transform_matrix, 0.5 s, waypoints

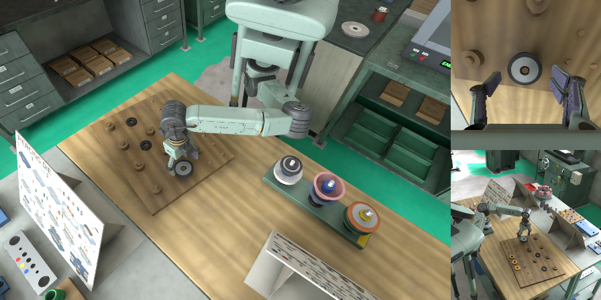R 679 -139 84, -1 0 -100, -95 31 1, 91. Base. Camera 1059 138 835, -54 -17 -82, -37 93 5
matrix: -0.306 -0.952 -0.007 0.679 -0.952 0.306 0.000 -0.139 0.002 0.007 -1.000 0.084; gripper: 0.091
base: 0.000 0.000 0.000

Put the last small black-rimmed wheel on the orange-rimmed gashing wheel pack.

matrix: -0.307 -0.952 -0.002 0.682 -0.952 0.307 -0.003 -0.141 0.004 0.001 -1.000 0.052
